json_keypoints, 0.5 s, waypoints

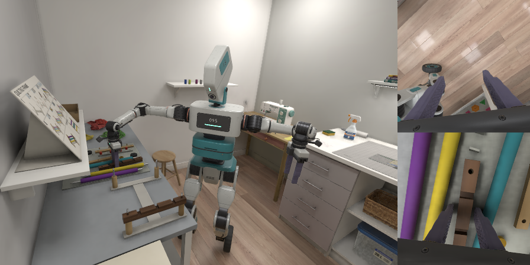R 312 -577 28, 0 0 -100, -62 -78 0, 44. L 301 451 174, 0 0 -100, 97 26 0, 80. Base. Camera 1283 189 709, -91 -22 -35, -26 96 7
{"right": {"points": [311.5, -577.1, 147.8, 331.7, -552.4, 27.8, 292.2, -602.4, 27.8]}, "left": {"points": [300.9, 451.1, 293.8, 349.3, 463.8, 173.7, 252.1, 438.1, 173.9]}, "base": [0.0, 0.0, 0.000]}

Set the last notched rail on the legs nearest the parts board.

{"right": {"points": [311.1, -577.1, 146.2, 322.7, -563.5, 26.2, 300.6, -591.5, 26.2]}, "base": [0.3, -0.1, 0.000]}
